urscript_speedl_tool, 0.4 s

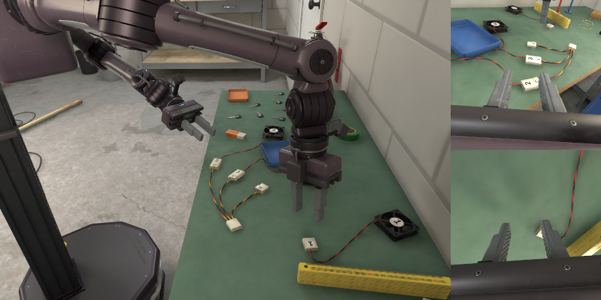R 147 445 492, 4 98 -18, 64 -17 -75, 41. L -68 424 776, 68 28 -68, -68 -10 -72, 35. Camera 491, -2 52 85, 100 3 0

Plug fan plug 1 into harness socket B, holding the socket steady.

speedl(in_tool([-0.049, 0.051, 0.010, 0.03, -0.09, -1.78]), a=5) # right
rq_move(161) # right
speedl(in_tool([0.000, 0.000, 0.000, 0.00, 0.00, 0.00]), a=5) # left
rq_move(175) # left
